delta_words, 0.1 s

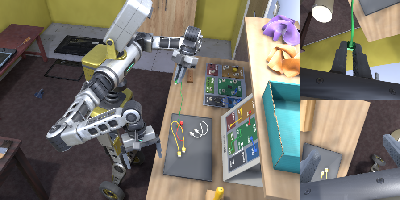R -23 825 523, 18 95 -26, -95 9 -31, 110. L 125 767 906, -27 88 -39, 67 -12 -74, 12. Base. Camera 1167, 0 70 71, 100 0 0

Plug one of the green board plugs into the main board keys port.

R down 1 tipaway 0 L left 25 up 6 away 11 tipnear 3 cw 9 tipright 1 close 12 B500500500
